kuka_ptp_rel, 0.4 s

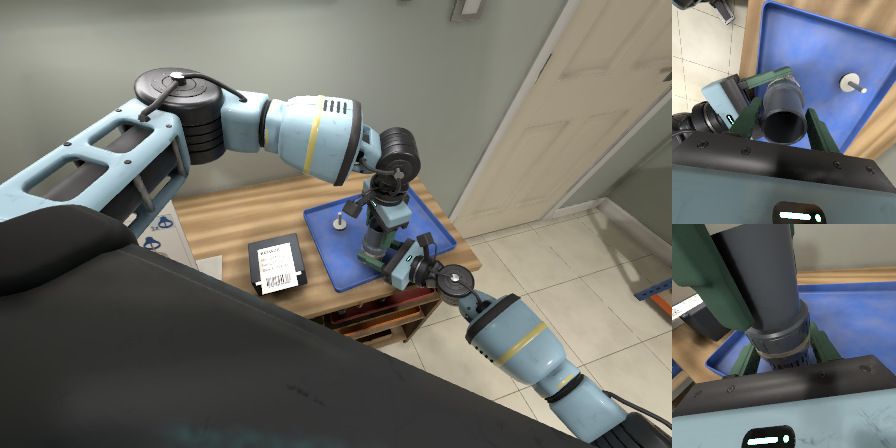R joints 55 19 -66 80 -68 22 -74, 495 87 48, 26 93 -25, 96 -27 0, 60. L joints 108 21 -104 90 -90 77 -156, 493 76 121, 0 1 -100, 72 70 1, 60. Torso joints 472. Base. Head 23 52. Camera 139 29 585, 57 24 -78, 39 -92 0

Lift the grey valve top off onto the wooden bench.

R: GRIP(49.8)
L: PTP_REL {A1 -0.05, A2 0.02, A3 0.07, A4 0.00, A5 -0.09, A6 0.02, A7 -4.12}
L: GRIP(38.3)
